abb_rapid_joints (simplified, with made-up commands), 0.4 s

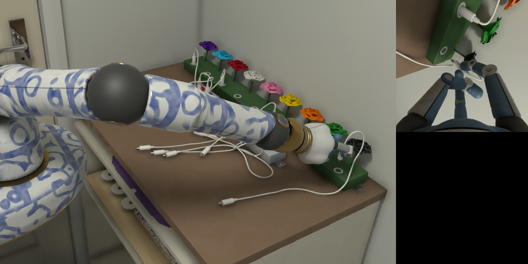R joints 71 68 56 86 53 -1 -115, 705 -320 942, 87 0 -49, 49 0 87, 16, tips 0 28 102, 9 -1 143, -10 -1 143. Torso joints 540. Base. Camera -67 -922 1585, 45 70 -55, 85 -52 4
MoveAbsJ [70.9,68.3,56.4,85.6,53.2,-0.6,-115.0], v10, fine, tool0;
g_MoveTo 15.7;
Set_thumb [0.0,28.0,101.6];
Set_index [9.5,-1.1,142.6];
Set_middle [-10.0,-1.1,143.1];
Set_torso [540.1];
Set_base [0.0,0.0,0.0];

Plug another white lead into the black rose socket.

MoveAbsJ [71.5,72.0,59.1,84.2,51.0,-1.6,-116.4], v40, fine, tool0;
g_MoveTo 12.7;
Set_thumb [0.0,28.0,101.8];
Set_index [-7.3,-2.8,133.0];
Set_middle [7.1,-2.7,133.8];
Set_base [-0.1,0.1,0.0];
